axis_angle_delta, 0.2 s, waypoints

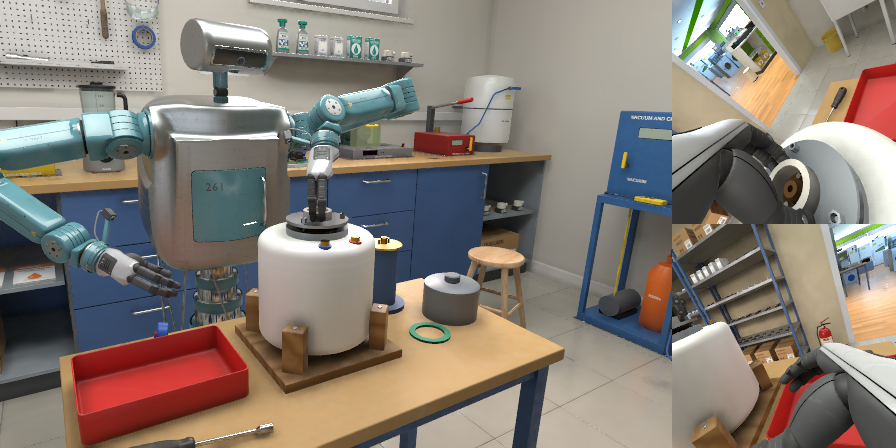R 365 -212 868, 6 89 -45, 100 -6 2, 74, tips 15 2 124, 21 92 125, 4 92 125. L 482 71 1012, 0 0 -100, -87 50 0, 53, tips 15 -11 124, 21 -79 125, 4 -79 125. Base. Camera 1331 -402 1243, -82 51 -26, 52 86 3

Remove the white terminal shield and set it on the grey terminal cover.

right position: -0.1 0.0 0.0; gripper: 7.5; thumb: 0.0 0.0 0.0; index: 0.0 0.0 0.0; middle: 0.0 0.0 0.0
left position: 0.0 0.0 2.9; rotation: 0.48 0.87 0.05 0.1; gripper: 3.8; thumb: 0.2 -2.8 -0.5; index: -0.1 1.8 -0.4; middle: 0.1 1.1 -0.3
base: 0.0 0.0 0.0
